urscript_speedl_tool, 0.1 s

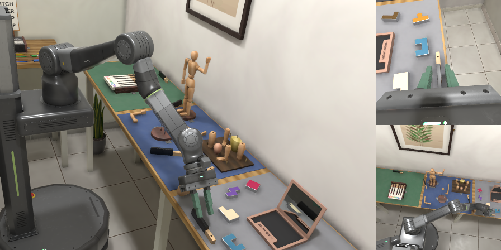R 151 735 798, 31 74 -60, -89 0 -46, 28. Base. Camera 799, 6 48 87, 99 -13 0

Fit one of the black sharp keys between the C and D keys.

speedl(in_tool([-0.006, -0.001, -0.006, 0.00, 0.00, 0.00]), a=5)
rq_move(191)
set_base([0.000, 0.000, 0.00])
